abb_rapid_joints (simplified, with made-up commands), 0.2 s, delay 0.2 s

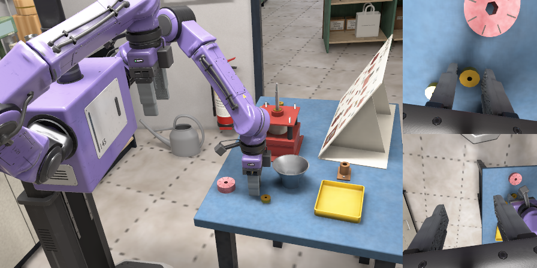R joints 154 45 71 110 95 128 -163, 340 -152 368, 0 0 -100, 0 100 0, 66. L joints 131 -13 24 87 -1 -51 49, 510 27 15, 0 0 -100, 0 100 0, 36. Torso joints 667. Base. Camera 634 -855 710, -24 83 -50, 97 22 -11
T_ROB_R: MoveAbsJ [154.3,44.6,71.0,109.7,94.7,128.5,-163.0], v10, fine, tool0;
T_ROB_R: g_MoveTo 65.8;
T_ROB_L: MoveAbsJ [130.6,-13.1,23.8,86.9,-0.6,-51.4,48.8], v10, fine, tool0;
T_ROB_L: g_MoveTo 36.0;
Set_torso [667.3];
Set_base [0.0,0.0,0.0];

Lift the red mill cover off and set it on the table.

T_ROB_R: MoveAbsJ [154.4,44.7,71.0,109.7,94.7,128.5,-162.9], v10, fine, tool0;
T_ROB_L: MoveAbsJ [132.6,-12.4,24.5,87.5,0.1,-53.1,49.1], v40, fine, tool0;
T_ROB_L: g_MoveTo 54.0;
